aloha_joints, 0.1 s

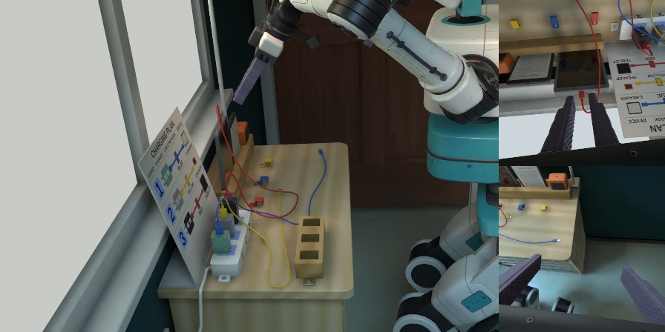R joints 119 81 -66 137 -65 95 -125, 326 -250 278, 46 23 -85, 19 -97 -17, 128. L joints 142 33 -122 104 97 -73 -100, 545 190 267, 55 13 -83, -28 96 -3, 22. Torso joints 236. Camera 34 1361 709, 36 -82 -44, -93 -35 -10
[2.472, 0.579, -2.122, 1.816, 1.697, -1.272, -1.746, 0.17, 2.074, 1.411, -1.149, 2.385, -1.127, 1.655, -2.182, 1.00, 0.236]

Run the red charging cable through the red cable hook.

[2.470, 0.565, -2.126, 1.832, 1.754, -1.298, -1.536, 0.13, 2.074, 1.411, -1.149, 2.384, -1.127, 1.655, -2.183, 1.00, 0.235]
